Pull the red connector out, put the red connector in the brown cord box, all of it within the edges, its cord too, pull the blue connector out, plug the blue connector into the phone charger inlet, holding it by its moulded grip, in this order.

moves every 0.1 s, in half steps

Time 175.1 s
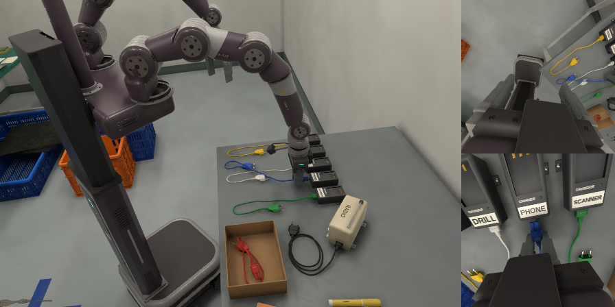C537 R538702466500600500505500400019e506583469 L474636552499600500567501426094e424530548

R499506496
hold
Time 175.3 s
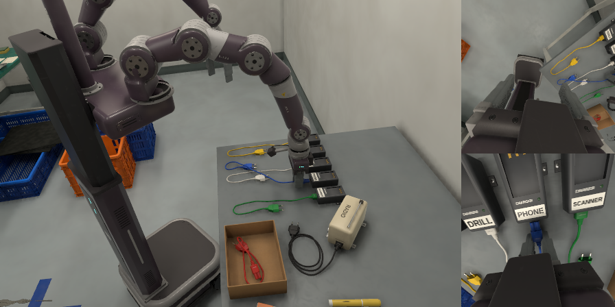C537 R538703466500600500505500400019e506584468 L474636552499600500567501426094e424530548

hold
hold
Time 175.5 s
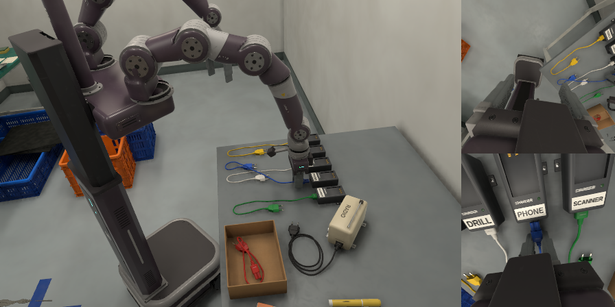C537 R538703466500600500505500400019e506584468 L474636552499600500567501426094e424530548

R504498501
R511498501
